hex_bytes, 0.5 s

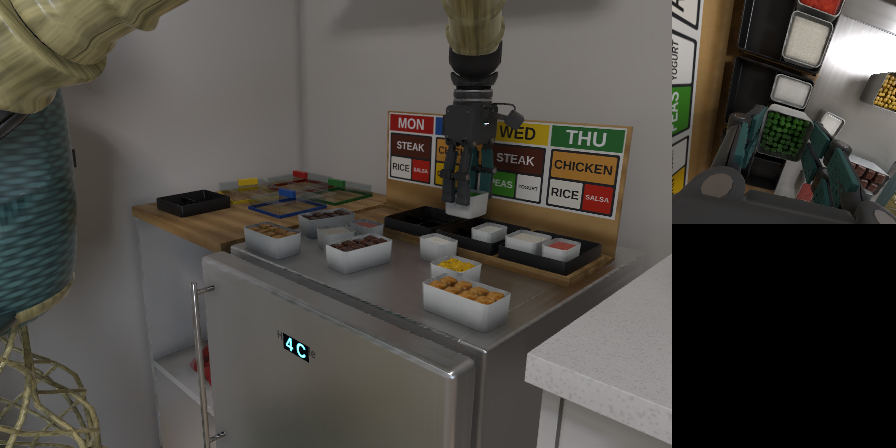R 228 206 928, 0 100 0, -73 0 -68, 56. Base. Camera 315, 0 27 96, 100 1 0

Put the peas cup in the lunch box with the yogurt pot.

7CE7DE85D7F180F80A842800800800
